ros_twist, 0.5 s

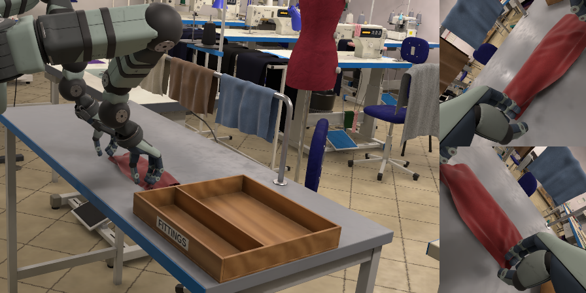R 444 -114 847, -3 0 -100, 100 3 -3, 16, tips 13 25 104, 18 54 105, 3 54 105, -10 54 102. L 447 97 850, -4 -1 -100, -100 5 4, 17, tips 13 -25 104, 18 -54 105, 3 -54 105, -11 -54 102. Base. Camera -221 -1243 1354, 59 75 -30, 80 -60 9

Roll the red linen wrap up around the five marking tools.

right_twist: {linear: {x: 0.029, y: 0.001, z: 0.046}, angular: {x: 0.00, y: 0.00, z: 0.00}}
right_gripper: {position: 0.027}
right_thumb: {thumb_x: 0.000, thumb_y: -0.015, thumb_z: 0.000}
right_index: {index_x: 0.000, index_y: 0.015, index_z: 0.000}
right_middle: {middle_x: 0.000, middle_y: 0.014, middle_z: 0.000}
right_ring: {ring_x: 0.000, ring_y: 0.014, ring_z: 0.000}
left_twist: {linear: {x: 0.031, y: 0.001, z: 0.044}, angular: {x: 0.00, y: -0.02, z: 0.00}}
left_gripper: {position: 0.028}
left_thumb: {thumb_x: 0.000, thumb_y: 0.016, thumb_z: 0.000}
left_index: {index_x: 0.000, index_y: -0.016, index_z: 0.000}
left_middle: {middle_x: 0.000, middle_y: -0.014, middle_z: 0.000}
left_ring: {ring_x: 0.000, ring_y: -0.016, ring_z: 0.000}
cmd_vel: {linear: {x: 0.000, y: 0.000}, angular: {z: 0.000}}
